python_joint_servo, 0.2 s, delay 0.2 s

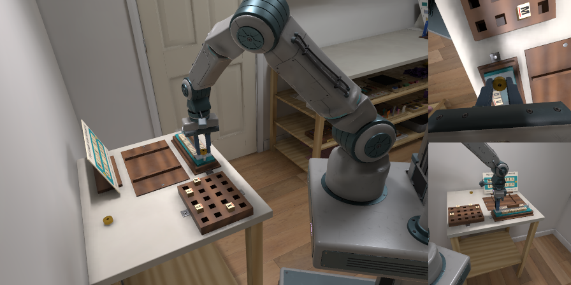R joints -23 38 -50 112 39 48 15, 512 -119 72, 1 0 -100, 89 45 1, 24. Torso joints 520. Base. Camera 243 714 615, 23 -83 -51, -97 -22 -8
arm.servo_j([-0.406, 0.661, -0.868, 1.952, 0.681, 0.844, 0.267])
arm.gripper.move(0.024)
torso.move(0.520)
base.move(0.000, 0.000, 0.000)

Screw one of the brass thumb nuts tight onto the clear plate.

arm.servo_j([-0.518, 0.777, -1.055, 1.948, 0.860, 0.948, 1.029])
arm.gripper.move(0.000)
